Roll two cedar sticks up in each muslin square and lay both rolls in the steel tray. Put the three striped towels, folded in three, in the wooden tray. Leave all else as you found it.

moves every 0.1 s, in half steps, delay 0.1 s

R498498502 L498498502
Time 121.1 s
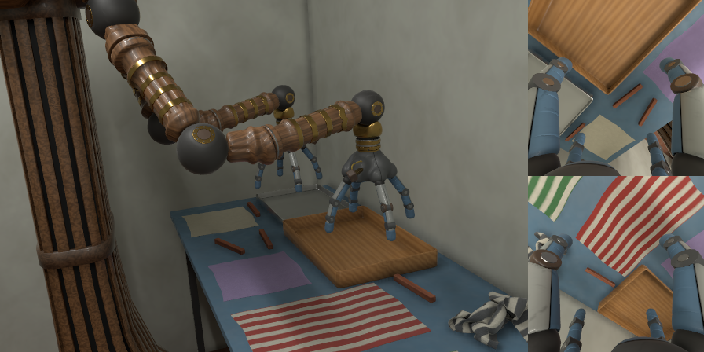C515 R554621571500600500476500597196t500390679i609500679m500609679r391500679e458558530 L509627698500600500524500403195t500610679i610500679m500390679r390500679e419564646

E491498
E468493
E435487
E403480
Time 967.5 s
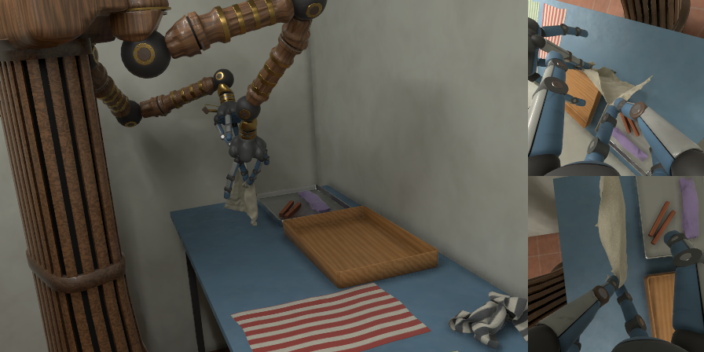C515 R474625708491592539579530447000t500495681i616500677m497512684r384500677e526483628 L464606752512587452402517506000t500509682i623500675m500493682r384500677e354572795

hold
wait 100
R497490497e502492501 L498490499e504488501
R497474497e502478501 L498474499e504474501
R500460497e499460504 L497460497e504462501
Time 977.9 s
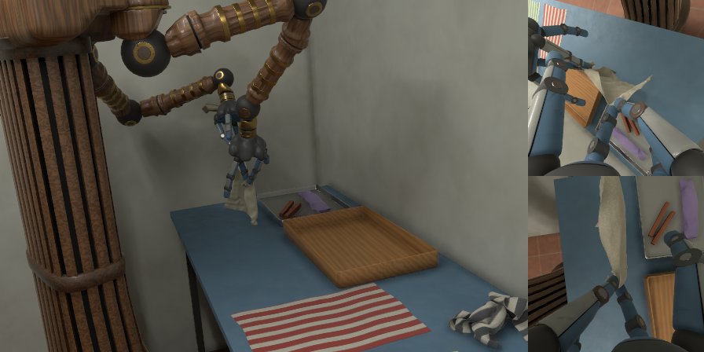C515 R474622708491592539579531447000t500495681i616500677m497512684r384500677e526481627 L464603753512587452402517506000t500509682i623500675m500493682r384500677e354569796

R500452497e495448506 L498450496e506456502
R497452497e495448506 L498450499e509456502
R497458497e498458506 L498458499e507460501
R498462499e498462506 L500464497e506462499
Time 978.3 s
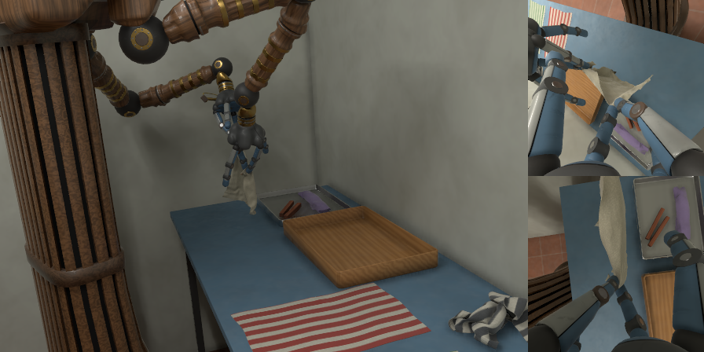C515 R474612708491592539579530447000t500495681i616500677m497512684r384500677e526470627 L463593752512587452402517506000t500509682i623500675m500493682r384500677e355559796

R498468499e501466506 L500468497e504464498
R498480499e503480505 L497478497e503470497
Re503496503 L497492497
hold
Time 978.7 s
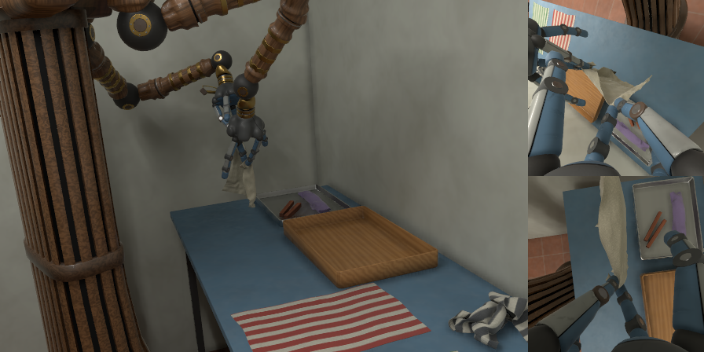C515 R474608708491592539579531447000t500495681i616500677m497512684r384500677e526466628 L463589752512587452402517506000t500509682i623500675m500493682r384500677e354554795

hold
hold
hold
hold
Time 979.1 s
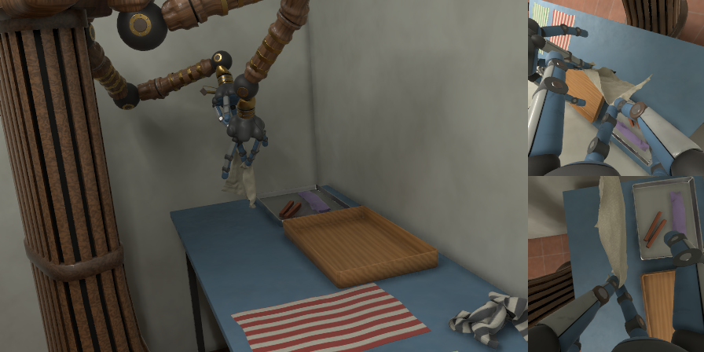C515 R474608708491592539579531447000t500495681i616500677m497512684r384500677e526466627 L464589752512587452402517506000t500509682i623500675m500493682r384500677e354554795

hold
hold
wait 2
R491500495499502502500 L490504497
R481502492497504503500 L480508497
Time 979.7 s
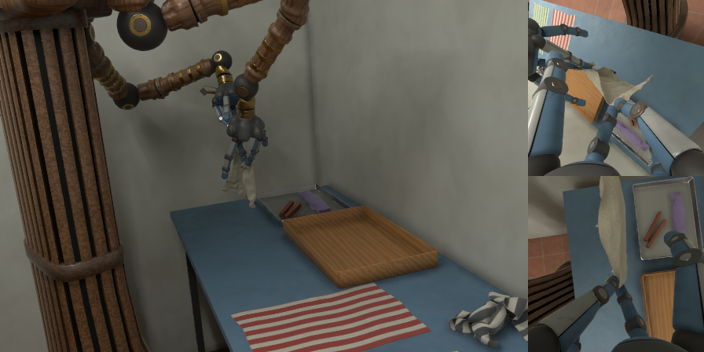C515 R473608707491592539578531446000t500495681i616500677m497512684r384500677e526466628 L462590752512587452402517506000t500509682i623500675m500493682r384500677e353554795

R471504492498506506500 L471514495
R463506491498508506500 L461520494500502503500
R460506489498508506500 L458522492
R460506489498508506500 L461522494
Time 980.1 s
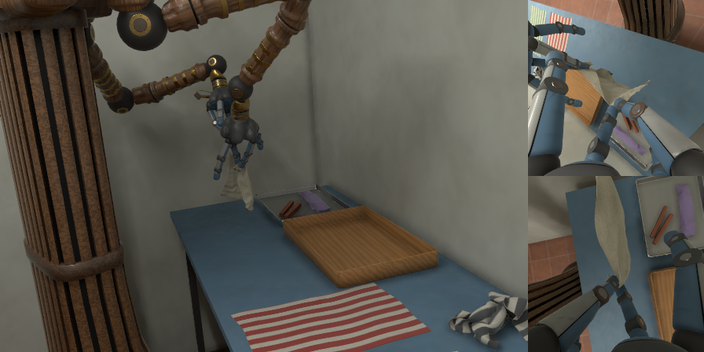C515 R466609706489592538574533442000t500495681i616500677m497512684r384500677e527472628 L455593751511587452402516507000t500509682i623500675m500493682r384500677e346558793

R463508488497508507500 L461522494499502502500
R463508488497508507500 L459522493
R462508490496508505500 L459522493500502503500
R460506489496508505500e505536504 L459520493500502503500e472504493
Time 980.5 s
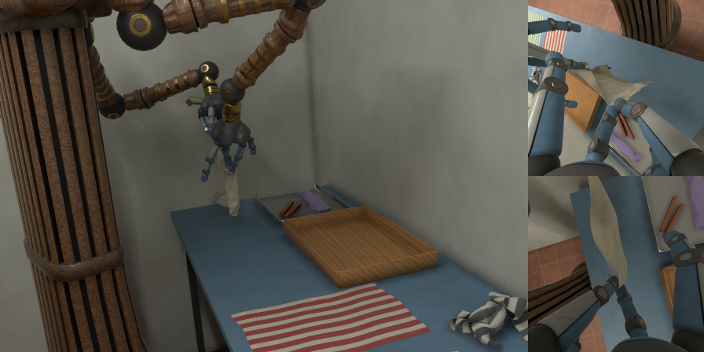C515 R458611704487592536569535436000t500495681i616500677m497512684r384500677e528478629 L446599750510587451402516508000t500509682i623500675m500493682r384500677e338562790

R462506487497508507500e505534497 L459520493
R466506488498508506500 L462518493500502503500
R478502492 L477510494
R493500497499502502500 L493500497499500502500
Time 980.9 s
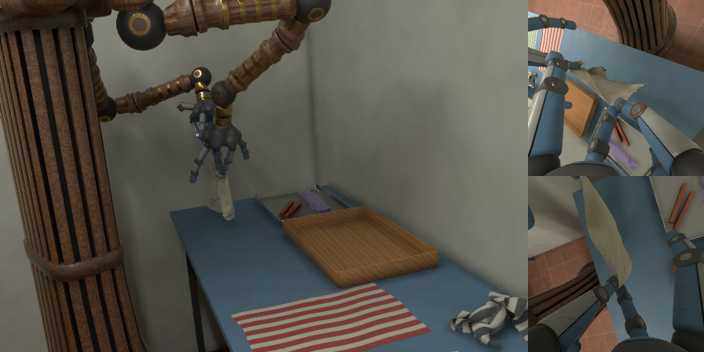C515 R451612702485592535564536432000t500495681i616500677m497512684r384500677e529486628 L439603749508587451401515509000t500509682i623500675m500493682r384500677e331564788

hold
hold
hold
hold
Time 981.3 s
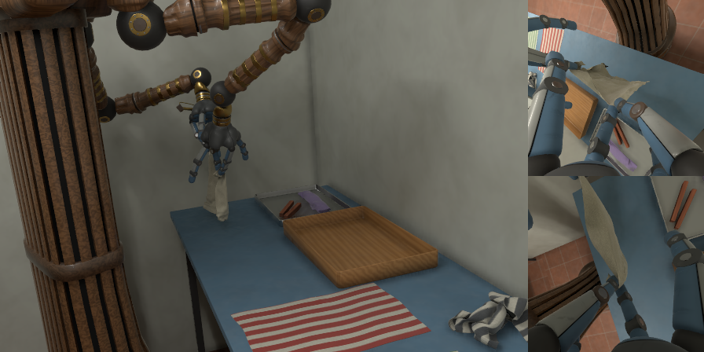C515 R451612702485593535563536432000t500495681i616500677m497512684r384500677e529485629 L439603749508586450401514508000t500509682i623500675m500493682r384500677e331564788

R498498496
hold
hold
L500500497
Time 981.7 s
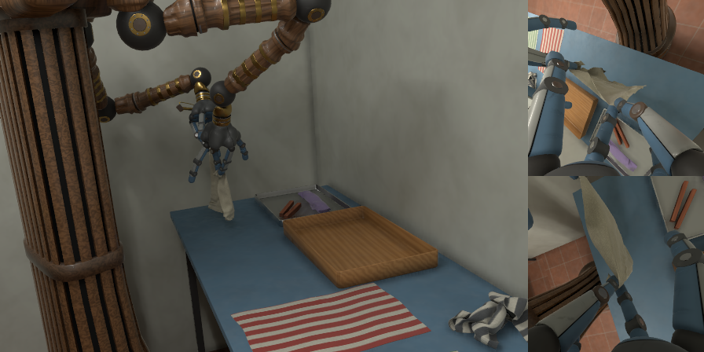C515 R451612702485593535563536432000t500495681i616500677m497512684r384500677e529485629 L439602749508586450401514508000t500509682i623500675m500493682r384500677e331564788

hold
hold
hold
hold
